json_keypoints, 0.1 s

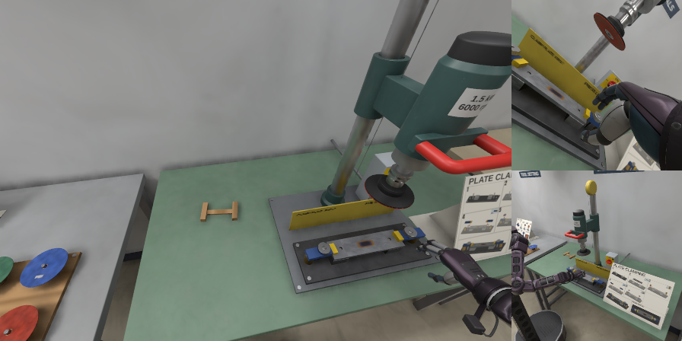R 314 -468 135, 43 0 -90, 90 4 43, 48, tips 13 9 104, 20 70 105, 5 69 105, -8 34 55, -18 33 50. Base. Camera 131 -10 670, 72 -5 -69, -8 -100 0
{"arm": {"points": [262.8, -468.2, 243.0, 283.7, -469.6, 120.0, 344.8, -467.0, 149.0], "thumb": [12.6, 9.2, 104.1], "index": [20.4, 69.5, 104.7], "middle": [5.1, 69.5, 105.1], "ring": [-8.4, 34.1, 55.4], "little": [-18.2, 32.9, 49.7]}, "base": [0.0, 0.0, 0.000]}

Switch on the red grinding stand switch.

{"arm": {"points": [285.0, -482.7, 236.0, 333.0, -491.7, 122.2, 381.6, -492.1, 159.1], "thumb": [12.6, 15.2, 104.1], "index": [19.4, 64.5, 104.7], "middle": [5.1, 64.5, 105.1], "ring": [-8.4, 34.1, 55.6], "little": [-18.1, 32.9, 49.8]}, "base": [0.2, -0.1, 0.000]}
